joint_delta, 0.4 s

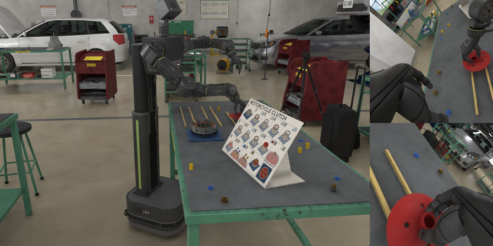R joints 50 8 -68 68 51 -49 -4, 549 80 906, 0 1 -100, 56 83 0, 23, tips 13 21 104, 20 57 105, 5 57 105, -8 35 48, -18 34 44. L joints 105 86 -105 125 80 -54 18, 452 302 1138, 0 0 -100, -91 42 0, 34, tips 13 -8 105, 13 -71 105, 5 -37 62, -8 -34 56, -18 -33 50. Torso joints 851. Base. Camera 1082 -1905 1504, -40 86 -31, 91 42 0

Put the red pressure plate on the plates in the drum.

R493575510619481458561485t502522493i498487496m500490496r500500499l501499500 L500500500502498500502500t500500500m500500500r500499500l500500500 B500500500
